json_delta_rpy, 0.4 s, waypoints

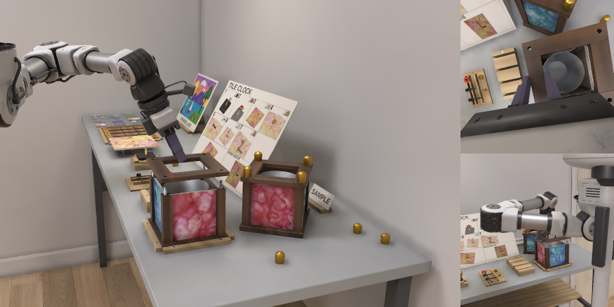R 604 -144 172, 37 -16 -92, -39 -92 0, 29. Base. Camera -59 -1013 504, 66 69 -29, 73 -69 1

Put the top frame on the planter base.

{"arm": {"position": {"x": 0.5, "y": 0.5, "z": -10.7}, "rotation": {"roll": -0.3, "pitch": 0.4, "yaw": -0.5}, "grip": 0.00}, "base": {"forward": 0.0, "left": 0.1, "turn_left": 0.0}}
